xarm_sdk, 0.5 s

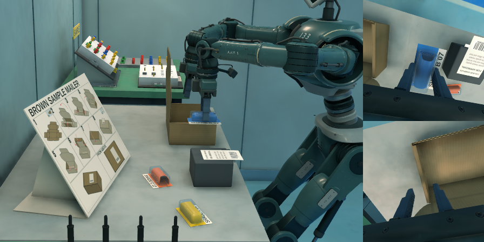R 505 -118 925, 14 0 -99, -3 100 0, 40. L 472 263 951, 0 0 -100, -4 100 0, 35. Base. Camera 641 1765 1398, -6 -95 -30, -100 5 4
right.set_servo_cartesian([504.8, -117.6, 924.5, -180.0, 8.2, -178.1])
right.set_gripper_position(308)
left.set_servo_cartesian([472.4, 262.7, 950.6, 179.9, -0.1, -177.7])
left.set_gripper_position(271)
base.move(0.0, 0.0, 0.0)

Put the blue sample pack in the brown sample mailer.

left.set_servo_cartesian([467.4, 144.5, 948.4, 180.4, -0.3, -178.2])
left.set_gripper_position(256)
base.move(-0.1, 0.0, 0.0)
